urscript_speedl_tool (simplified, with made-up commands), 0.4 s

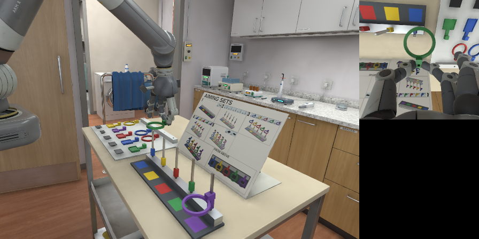R -41 251 828, 6 99 9, -54 -4 84, 9, tips 0 -18 174, 30 94 177, 0 14 176, -30 99 175. Base. Camera 431, 1 29 96, 100 -5 0

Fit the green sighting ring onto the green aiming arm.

speedl(in_tool([0.037, -0.234, -0.018, -0.01, 0.00, 0.00]), a=5)
rq_move(255)
set_thumb([0.000, 0.000, 0.000])
set_index([0.000, 0.000, 0.000])
set_middle([0.000, 0.000, 0.000])
set_ring([0.000, 0.000, 0.000])
set_base([0.000, 0.000, 0.000])
